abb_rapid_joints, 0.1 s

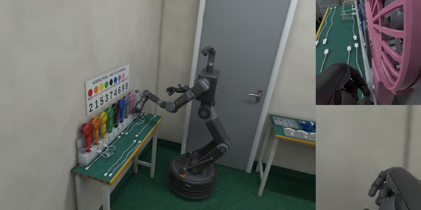R joints -14 13 -1 130 -11 -47 68, 437 -247 161, 67 33 -67, 66 -67 34, 12, tips 17 28 106, 18 66 108, 7 44 74, -10 40 66, -21 39 60. L joints 43 8 -28 66 -17 -94 127, 621 262 96, 51 -1 -86, 16 -98 10, 2, tips 16 -34 107, 18 -57 108, 6 -46 62, -10 -44 55, -22 -42 50. Torso joints 352. Base. Camera -199 2122 1023, 27 -88 -38, -94 -32 7
T_ROB_R: MoveAbsJ [-13.7,12.8,-1.1,129.7,-10.7,-47.1,67.7], vmax, fine, tool0;
T_ROB_R: g_MoveTo 12.2;
T_ROB_R: Set_thumb [17.3,27.8,106.4];
T_ROB_R: Set_index [17.7,66.5,108.0];
T_ROB_R: Set_middle [6.5,43.5,74.5];
T_ROB_R: Set_ring [-9.6,40.4,65.8];
T_ROB_R: Set_little [-20.8,38.6,59.5];
T_ROB_L: MoveAbsJ [42.7,8.5,-28.2,65.9,-16.5,-94.2,126.8], vmax, fine, tool0;
T_ROB_L: g_MoveTo 2.2;
T_ROB_L: Set_thumb [16.1,-34.1,106.8];
T_ROB_L: Set_index [18.4,-56.9,108.2];
T_ROB_L: Set_middle [6.4,-45.6,62.3];
T_ROB_L: Set_ring [-9.8,-43.6,55.4];
T_ROB_L: Set_little [-21.9,-42.0,50.5];
Set_torso [352.2];
Set_base [0.0,0.0,0.0];

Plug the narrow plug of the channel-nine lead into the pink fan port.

T_ROB_R: MoveAbsJ [-13.6,12.8,-1.2,129.6,-10.6,-47.1,67.7], vmax, fine, tool0;
T_ROB_R: g_MoveTo 11.8;
T_ROB_R: Set_thumb [17.3,27.5,106.4];
T_ROB_R: Set_index [16.9,67.2,108.2];
T_ROB_R: Set_middle [6.6,43.6,74.2];
T_ROB_R: Set_ring [-9.6,40.4,65.2];
T_ROB_R: Set_little [-20.6,38.6,59.7];
T_ROB_L: MoveAbsJ [43.3,8.3,-28.1,64.8,-16.7,-93.8,127.0], vmax, fine, tool0;
T_ROB_L: g_MoveTo 0.0;
T_ROB_L: Set_thumb [21.6,-53.6,94.3];
T_ROB_L: Set_index [22.8,-39.3,95.8];
T_ROB_L: Set_middle [6.4,-45.6,62.2];
T_ROB_L: Set_ring [-9.9,-43.8,55.1];
T_ROB_L: Set_little [-21.7,-42.1,50.5];
Set_base [0.0,0.1,0.0];
